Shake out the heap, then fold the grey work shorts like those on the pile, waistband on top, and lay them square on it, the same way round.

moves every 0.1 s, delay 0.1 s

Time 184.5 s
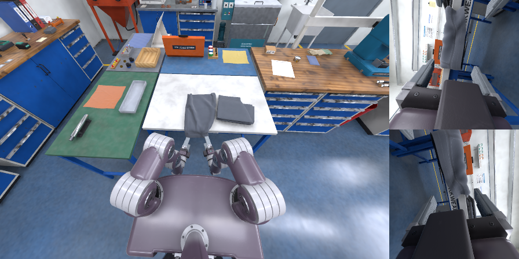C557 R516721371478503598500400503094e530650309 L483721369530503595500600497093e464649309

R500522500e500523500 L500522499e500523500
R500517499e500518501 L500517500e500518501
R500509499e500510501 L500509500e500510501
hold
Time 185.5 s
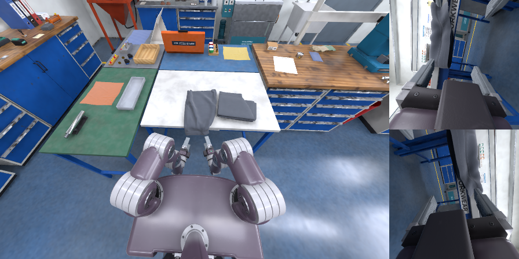C557 R516721371478503598500400503094e530652309 L483721369530503595500600497093e464651309

R498489500503500500500 L499491502503500500500
R497487501504500500500 L499490503504500500500
R496486502504500500500 L498489505505500500500
R496486503505500500500 L498488506505500500500
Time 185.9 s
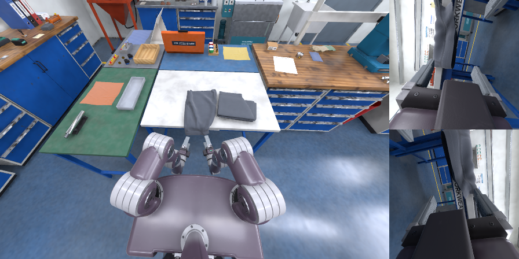C557 R515717372478499598500400499094e529650309 L483718370530499595500600501093e463650309

R497486503505500500500 L499489507505500500500
R497486504505500500500 L499490507505500500500
R497489505506500499500 L499491508506500499500
R498492506506500499500 L499493510506500499500
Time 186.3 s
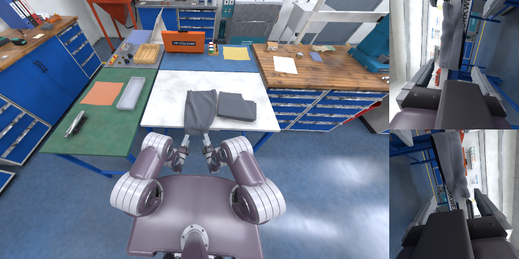C557 R513711374478491597500400491094e528648310 L482713373530491595500600509093e462651310

R499494507505500500500 L499495510504500500500
R499495509 L499496511503500500500
R499497511502500500500 L499498512502500500500
R499497513502500500500 L500498513502500500500
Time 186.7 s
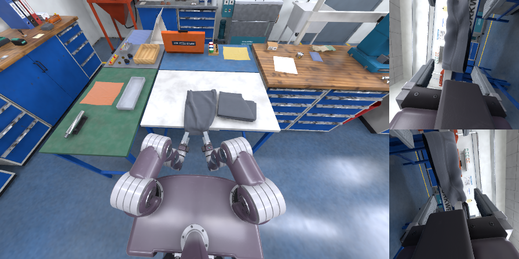C557 R512709378478485596499401485094e529650311 L482711379530485594501599516093e460653311

R499498513502500500500 L500498513502500500500
R499498513 L500498513
R499498512501500500500 L500498512501500500500
R499498511501500500500 L500498510
